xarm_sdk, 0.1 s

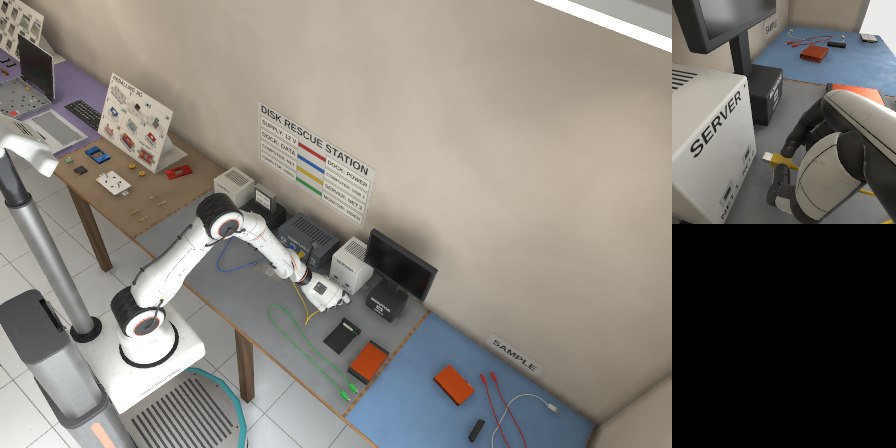R 702 -189 30, 52 3 -85, 9 -100 1, 1, tips 26 50 154, 26 81 156, 9 65 88, -14 62 78, -32 60 71. Base. Camera -142 -819 1550, 52 43 -73, 72 -69 11
arm.set_servo_cartesian([701.9, -188.6, 30.4, 179.0, -31.4, 5.4])
arm.set_gripper_position(8)
arm.move_thumb(25.5, 50.2, 154.3)
arm.move_index(25.7, 80.8, 156.4)
arm.move_middle(9.2, 64.8, 87.9)
arm.move_ring(-14.4, 61.7, 78.0)
arm.move_little(-31.8, 60.0, 70.9)
base.move(0.0, 0.0, 0.0)

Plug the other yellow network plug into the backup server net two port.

arm.set_servo_cartesian([712.8, -188.8, 31.1, 178.8, -29.6, 7.6])
arm.set_gripper_position(3)
arm.move_thumb(27.0, 62.5, 148.6)
arm.move_index(28.7, 68.7, 149.3)
arm.move_middle(9.2, 64.7, 88.0)
arm.move_ring(-14.7, 62.0, 77.8)
arm.move_little(-31.1, 59.9, 71.0)
base.move(0.0, 0.1, 0.0)
